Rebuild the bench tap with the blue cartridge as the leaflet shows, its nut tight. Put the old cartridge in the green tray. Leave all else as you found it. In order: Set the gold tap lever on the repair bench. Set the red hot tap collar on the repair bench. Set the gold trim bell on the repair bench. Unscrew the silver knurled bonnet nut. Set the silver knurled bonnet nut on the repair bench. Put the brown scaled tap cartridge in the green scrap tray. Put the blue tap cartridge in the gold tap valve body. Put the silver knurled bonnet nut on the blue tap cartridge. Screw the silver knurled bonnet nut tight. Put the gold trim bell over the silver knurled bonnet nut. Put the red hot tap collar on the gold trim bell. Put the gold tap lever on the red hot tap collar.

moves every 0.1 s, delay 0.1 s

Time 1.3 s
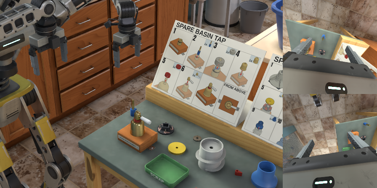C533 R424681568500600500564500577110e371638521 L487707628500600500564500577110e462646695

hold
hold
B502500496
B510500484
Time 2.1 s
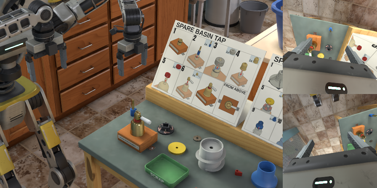C533 R424680551500600500574500567110e365638512 L495707602500600500574500567110e480645672

B531498448
B523499460
B513500478
hold
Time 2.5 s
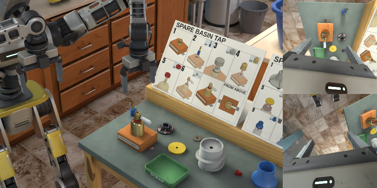C533 R423681536500600500582500558110e359638504 L499707577500600501582500558110e492645649

R500499503 L500499503
hold
hold
hold
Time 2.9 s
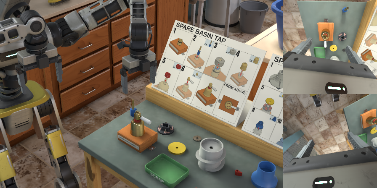C533 R423680537500600500582500558110e359638505 L499707579500600500582500558110e492646650

hold
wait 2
L501500501
L502499503500499500500
L503499505500497500500
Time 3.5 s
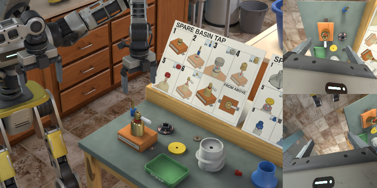C533 R423680537500600500582500558110e359638505 L499707579500600500581500558110e492646651

L504499507500496499500e498500506
L505498508500496499500e497499508
L506497510499496500500e496500510
L507498512499495500500e496502512
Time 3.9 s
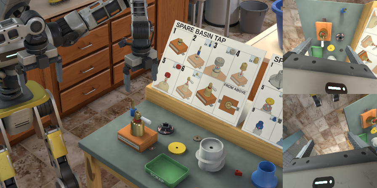C533 R423680537500600500582500558110e359638505 L501706582501600500578500563110e492646653

L507499513499494500500e496504513
L507499514499493500500e496504513
L506499514499493500500e496506514
L505500514499493501500e496507514
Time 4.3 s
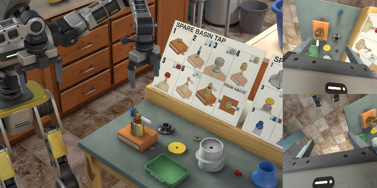C533 R423680537500600500582500558110e359638505 L504705589501600497571501571110e489649661

L505502515499492502500e496509514
L504503514499492502500e496510515
L502504513498493502500e497512513
L501505511498494503500e497514514
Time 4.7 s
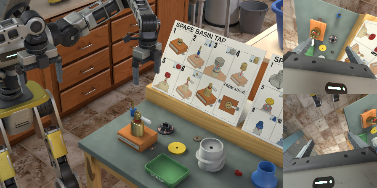C533 R423680537500600500582500558110e359638505 L506707594498600495563505578110e488652665

L499507510498494503500
L497508507498494504500e499517509
L496508504498495504500e500517507
L495508502498497504500e501518505
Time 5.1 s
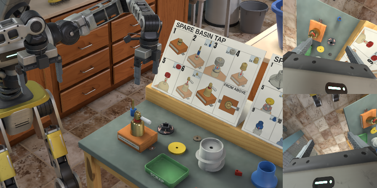C533 R423680537500600500582500558110e359638505 L505710598493599491554512583110e487661672

L493508499498498504500e502520503
L491508496498498504500e504521499
L491508493499499504500e505519497
L491506491499500503500e507516495
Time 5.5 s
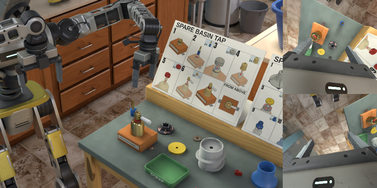C533 R423680537500600500582500558110e359638505 L501713596487598487551517584110e488669672

L490506490499501503500e507514492
L489504488499503502500
L489503488500503502500
Re499500500 L490501487501503501500e508509487
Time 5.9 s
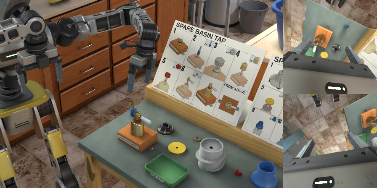C533 R423680537500600500582500558110e359638505 L497715591483598487553520582110e491675668

L490500487501503500500e508505486
L490499486501504499500e509504484
Re499500500 L491498487502504498500e508501485
L492497489502504497500e508499486
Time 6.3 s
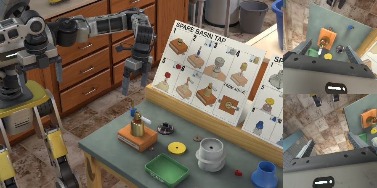C533 R423680537500600500582500558110e359638505 L493715586484598490558517580110e495677661

L494496490501504497500e507498487
L494496492502504497500e506496487
Re500498500 L496495493502503496500e505493488
Re500499501 L497496493502502496500e504492489
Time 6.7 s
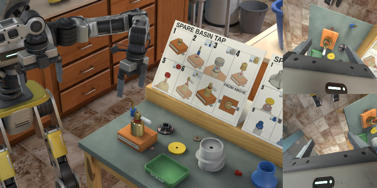C533 R423680537500600500582500558110e359638505 L490713582488599494563513577110e497676657

L497495494502502496500e503493489
L498495496502502496500e502493491
L499496497502502496500e502493491
L500496498502501496500e501492493
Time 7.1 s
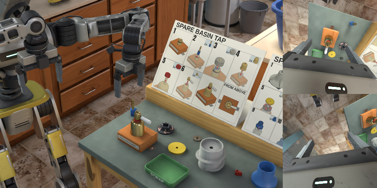C533 R423680537500600500582500558110e359638505 L489712580494600497565506575110e498673652

L500496498502501497500e501492495
L500496498501501497500
L500497499
L500498499501500499500
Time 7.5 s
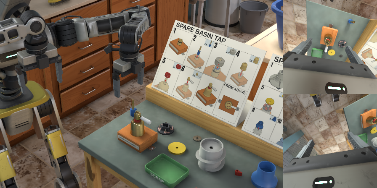C533 R423680537500600500582500558110e359638505 L490710579499600499567501574110e499670649

L500499499501500499500
hold
hold
hold
hold
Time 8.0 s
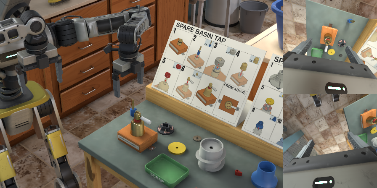C533 R423680537500600500582500558110e359638505 L490709579500600500567500574110e499670649

L503505497500500500460
L508512492499501500460
L514523486499501500460
L516533483500500500471
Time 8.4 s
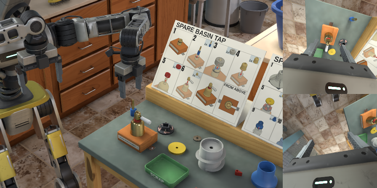C533 R423680537500600500582500558110e359638505 L493715575500600500567500574070e500671647

L513537486e503506490
Re501502498 L508536492e501505495
L504529497
L501522499
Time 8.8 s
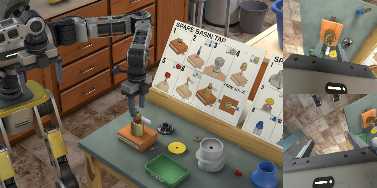C533 R423680537500600500582500558110e359638505 L497729572500600500567500574043e500673644

L500515500
L500510500
L500505500
L500503500
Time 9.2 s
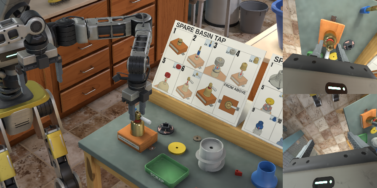C533 R423680537500600500582500558110e359638505 L497735571500600500567500574043e501675643

L500501500
hold
hold
L500500500500500500460
L500500500500500500460
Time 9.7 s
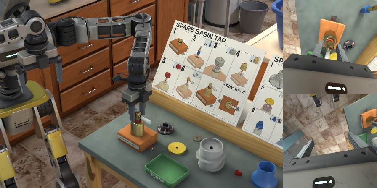C533 R423680537500600500582500558110e359638505 L497735571500600500567500574031e501675643

L500500500500500500470
hold
L500495500
L500486500
L505476501500501500500
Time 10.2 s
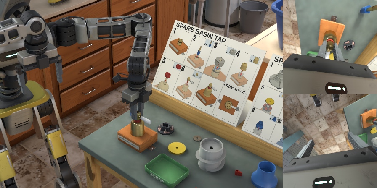C533 R423680537500600500582500558110e359638505 L497734571500600500567500574023e501674643

L513468502500503500500
L527475504500504500500
L543493506500505500500
L552512507500506500500
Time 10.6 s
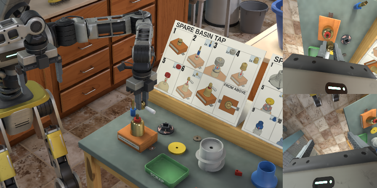C533 R423680537500600500582500558110e359638505 L506723573500600499571501571023e500673645

L553526507500507500500
L549535507500507499500e501506492
L544542506500507499500e503507488
L538546505500507499500e502510486
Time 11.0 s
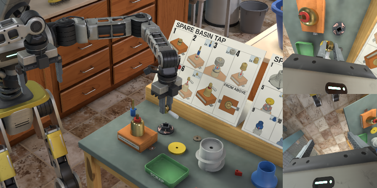C533 R423680537500600500582500558110e359638505 L528735576499600500577501563023e501676642

L530547504500507499500
L520543503500506499500
L511536501500505499500
L504527500
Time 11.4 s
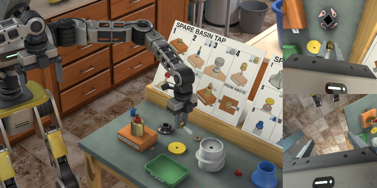C533 R423680537500600500582500558110e359639505 L539754578499600500583501556023e501682635

L501518500500501499500
L500510500
L500505500
L500503500
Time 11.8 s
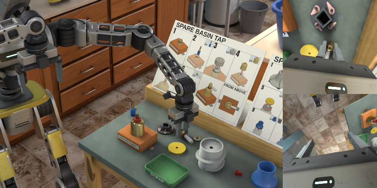C533 R423680537500600500582500558110e359639505 L540761578500600500584500554023e501684634

hold
hold
L499500500499500500519
hold
